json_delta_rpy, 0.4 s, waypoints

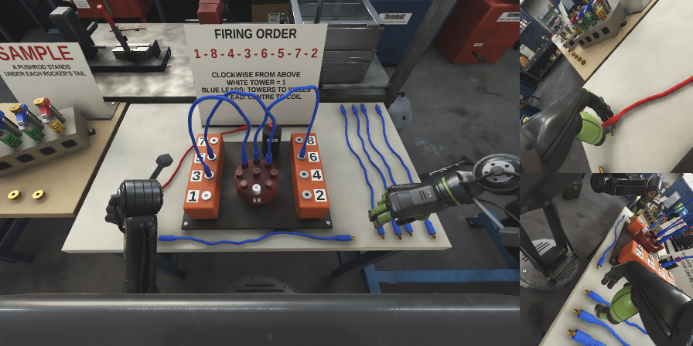R 278 -321 911, 1 -1 -100, 0 100 -1, 40, tips 15 19 124, 24 74 125, 6 74 125, -10 40 66, -21 39 59. L 313 314 877, 1 1 -100, -28 -96 -1, 10, tips 16 -33 123, 24 -59 125, 7 -58 125, -10 -42 56, -22 -42 51. Base. Head 0 57. Camera 90 -2 1428, 54 0 -84, 0 -100 0

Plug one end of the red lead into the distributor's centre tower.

{"right": {"position": {"x": 0.0, "y": 0.0, "z": 0.1}, "thumb": {"thumb_x": 0.0, "thumb_y": 0.3, "thumb_z": -0.2}, "index": {"index_x": 0.2, "index_y": 0.6, "index_z": -0.4}, "middle": {"middle_x": 0.0, "middle_y": -0.1, "middle_z": 0.0}, "ring": {"ring_x": -0.1, "ring_y": -0.1, "ring_z": 0.0}, "little": {"little_x": 0.3, "little_y": 0.0, "little_z": 0.0}}, "left": {"position": {"x": -16.6, "y": -4.8, "z": -0.5}, "rotation": {"roll": -0.4, "pitch": 0.2, "yaw": 4.8}, "grip": 0.00, "thumb": {"thumb_x": 0.4, "thumb_y": -10.3, "thumb_z": -3.2}, "index": {"index_x": -0.8, "index_y": 4.7, "index_z": -1.5}, "middle": {"middle_x": -0.4, "middle_y": 4.1, "middle_z": -2.6}, "ring": {"ring_x": -0.2, "ring_y": -0.2, "ring_z": -0.1}, "little": {"little_x": 0.4, "little_y": 0.0, "little_z": -0.2}}, "base": {"forward": 0.2, "left": 0.1, "turn_left": 0.0}}
